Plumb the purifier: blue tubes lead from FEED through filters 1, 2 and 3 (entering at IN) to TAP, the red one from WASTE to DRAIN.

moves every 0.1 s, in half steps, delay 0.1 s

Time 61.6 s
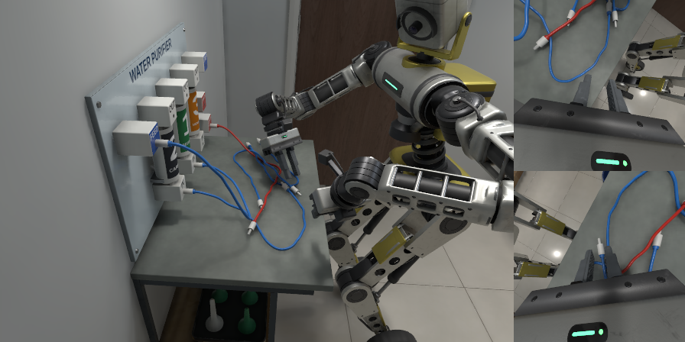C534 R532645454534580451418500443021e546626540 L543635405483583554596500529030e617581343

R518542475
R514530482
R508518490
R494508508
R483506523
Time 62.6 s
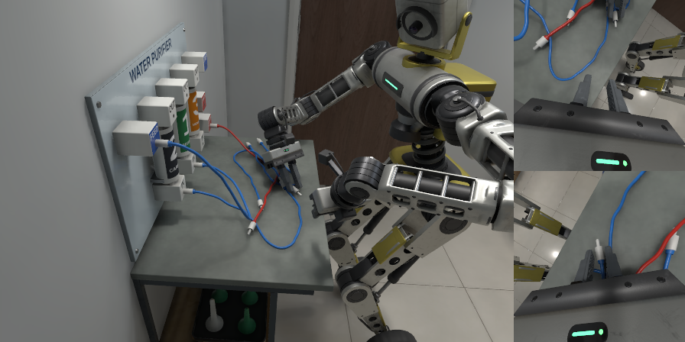C534 R534653452535580450419499442021e549629540 L544635405483583554596500529030e617581343

hold
hold
hold
hold
hold
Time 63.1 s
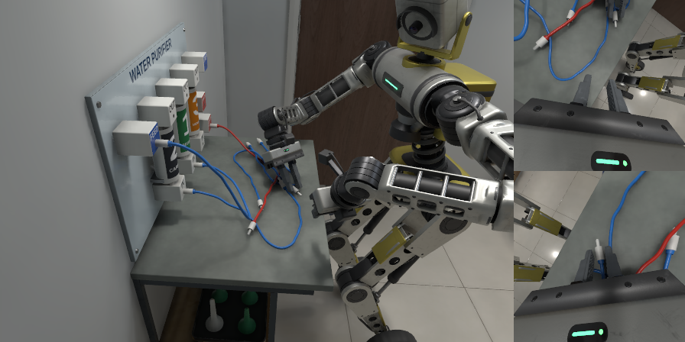C534 R534653452534580450419499442021e549629540 L544635405483583554596500529030e617581343

hold
R491488515
R484470525
R478456528
R480456528
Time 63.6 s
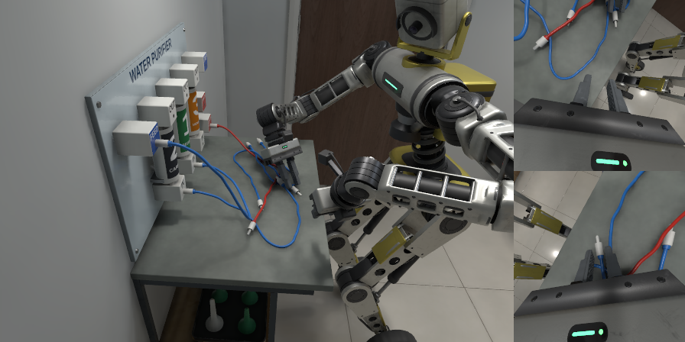C534 R532651455534580451418500442021e548628541 L543635405484583554596500529030e617581343

R487468520
R492480510
R497492505
hold
hold
